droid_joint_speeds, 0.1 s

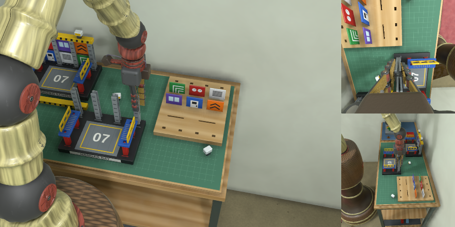R joints 12 13 36 99 1 31 80, 539 -100 139, 0 0 -100, -100 4 0, 17. Torso joints 289. Base. Camera -283 -338 1094, 64 10 -76, 16 -99 1

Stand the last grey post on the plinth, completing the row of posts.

[0.00, 0.06, 0.03, -0.02, 0.00, -0.07, 0.00, 0.94, 0.000, 0.000, 0.000, 0.00]
